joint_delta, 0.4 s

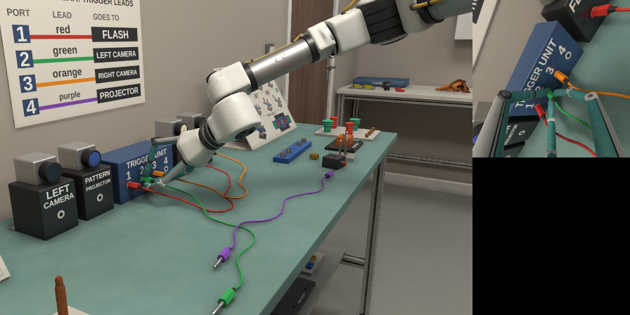R joints 82 18 -111 72 -152 35 81, 791 20 42, 77 24 -59, -56 -17 -81, 15, tips 0 -15 197, 10 7 199, -12 7 200. Torso joints 438. Base. Camera -27 539 371, 68 -67 -28, -70 -71 0

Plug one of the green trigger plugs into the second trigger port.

R525551523684479709594523t500490502i511506501m490505500 B500500500
